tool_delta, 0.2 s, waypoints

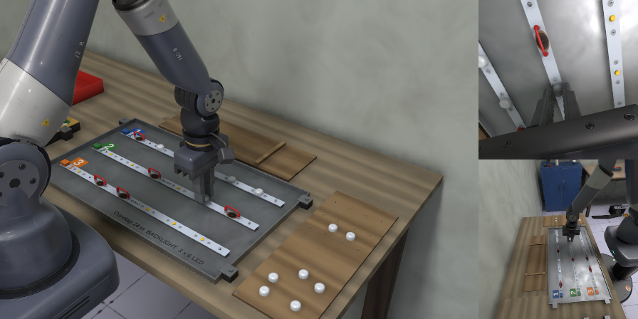R -68 617 817, 1 100 1, -61 1 -79, 16. Base. Camera 640, 0 55 84, 100 -1 0

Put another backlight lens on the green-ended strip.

R499500504500500500484 B500500500
